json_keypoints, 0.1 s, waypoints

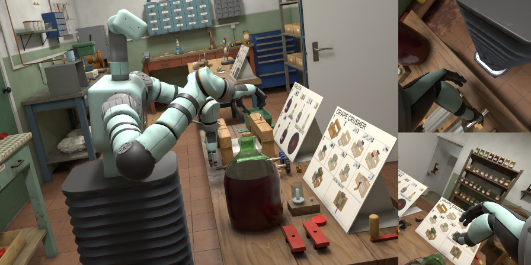R 447 -273 1122, 31 40 -86, 93 8 37, 26, tips 13 20 105, 20 59 105, 5 58 106. L 317 75 877, -1 62 -79, -1 79 62, 72, tips 13 3 105, 20 -81 106, 6 -81 106. Base. Camera 252 -1446 1409, 2 96 -27, 99 -6 -15
{"right": {"points": [409.6, -321.4, 1225.1, 425.6, -274.7, 1113.4, 468.1, -271.1, 1130.4], "thumb": [13.0, 20.0, 104.6], "index": [20.0, 58.8, 105.4], "middle": [5.3, 58.4, 105.7]}, "left": {"points": [317.8, 0.5, 971.0, 316.6, 110.8, 905.2, 317.5, 38.7, 848.3], "thumb": [12.5, 3.0, 104.8], "index": [19.8, -81.5, 105.7], "middle": [5.5, -81.5, 105.6]}, "base": [0.0, 0.0, 0.000]}

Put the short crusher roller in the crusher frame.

{"right": {"points": [407.9, -320.9, 1225.4, 424.3, -273.9, 1113.8, 467.3, -270.3, 1131.3], "thumb": [13.1, 19.5, 104.5], "index": [20.1, 59.3, 104.4]}, "left": {"points": [317.3, 2.1, 971.6, 315.8, 112.0, 905.1, 316.9, 39.5, 848.7], "thumb": [12.6, 2.9, 104.9], "index": [19.8, -81.7, 105.7], "middle": [5.5, -81.6, 105.6]}, "base": [5.8, -22.5, -0.015]}
